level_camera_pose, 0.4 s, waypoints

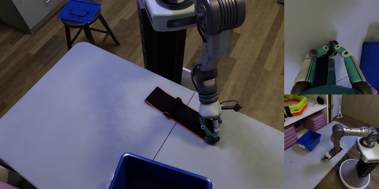R 182 779 311, 16 76 -62, -74 -32 -59, 0, tips 0 -7 123, 5 3 125, -4 2 124. Camera 799, -7 85 53, 100 8 0
R545695328516576438426468441000t500500500i500500500m500500500

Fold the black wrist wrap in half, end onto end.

R545694328517576438426468441000t500511495i487492491m511493492
